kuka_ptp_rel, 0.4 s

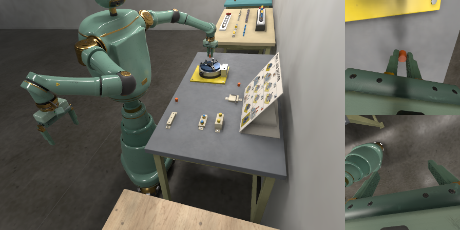R joints 83 17 77 118 38 139 -7, 162 -579 274, 0 0 -100, 0 -100 0, 110. L joints 42 81 -61 64 115 -78 -98, 340 663 63, 0 1 -100, -98 20 0, 18. Torso joints 418. Base. Camera 855 -909 805, -40 67 -63, 89 44 -10

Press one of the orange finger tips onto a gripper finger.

R: PTP_REL {A1 0.08, A2 -0.03, A3 -0.04, A4 0.14, A5 -0.05, A6 -0.05, A7 -0.09}
L: PTP_REL {A1 6.97, A2 1.87, A3 3.66, A4 19.82, A5 -1.08, A6 -14.14, A7 19.28}
L: GRIP(0.0)
